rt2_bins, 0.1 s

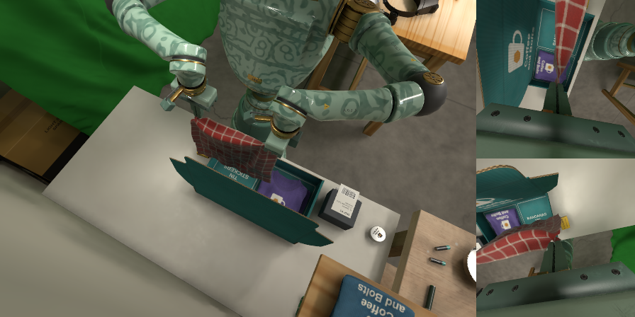R 448 -44 1189, 0 -1 -100, 0 -100 1, 2. L 445 205 1188, 0 0 -100, -100 -2 0, 2. Base. Camera 782 249 1864, -36 -17 -92, -47 88 2

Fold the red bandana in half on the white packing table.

0 128 128 128 128 128 128 245 128 128 128 128 128 128 255 127 107 128
